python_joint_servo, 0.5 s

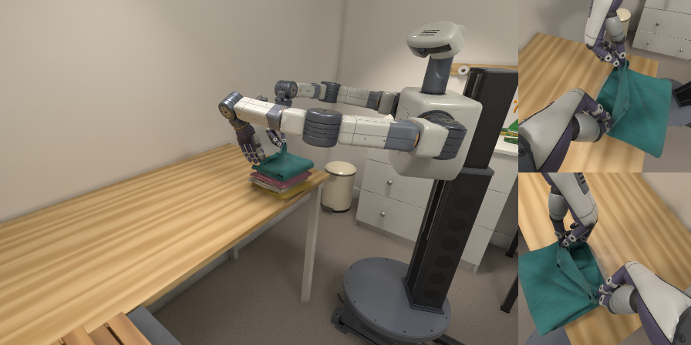R joints 93 26 -84 87 -85 80 -117, 547 -11 921, -50 26 -83, 87 14 -48, 0, tips 14 43 125, 22 53 127, 5 46 123, -12 47 122, -28 49 109. L joints 96 17 -94 43 121 -99 -36, 603 129 914, -50 26 -83, -18 90 39, 0, tips 15 -45 123, 23 -52 126, 4 -54 125, -12 -47 122, -28 -49 109. Torso joints 560. Base. Camera 399 1095 1315, 20 -88 -42, -98 -22 1
right.servo_j([1.631, 0.458, -1.458, 1.516, -1.490, 1.395, -2.047])
right.gripper.move(0.000)
right.move_thumb(0.014, 0.043, 0.125)
right.move_index(0.022, 0.053, 0.127)
right.move_middle(0.005, 0.046, 0.123)
right.move_ring(-0.012, 0.047, 0.122)
right.move_little(-0.028, 0.049, 0.109)
left.servo_j([1.675, 0.291, -1.637, 0.757, 2.116, -1.724, -0.629])
left.gripper.move(0.000)
left.move_thumb(0.015, -0.045, 0.123)
left.move_index(0.023, -0.052, 0.126)
left.move_middle(0.004, -0.054, 0.125)
left.move_ring(-0.012, -0.047, 0.122)
left.move_little(-0.028, -0.049, 0.109)
torso.move(0.560)
base.move(0.000, 0.000, 0.000)

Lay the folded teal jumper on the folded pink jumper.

right.servo_j([1.593, 0.465, -1.473, 1.507, -1.518, 1.361, -2.070])
right.move_thumb(0.020, 0.079, 0.105)
right.move_index(0.019, 0.029, 0.115)
right.move_middle(0.005, 0.041, 0.120)
left.servo_j([1.644, 0.259, -1.636, 0.707, 2.099, -1.711, -0.657])
left.move_thumb(0.020, -0.078, 0.105)
left.move_index(0.019, -0.031, 0.116)
left.move_middle(0.005, -0.044, 0.120)
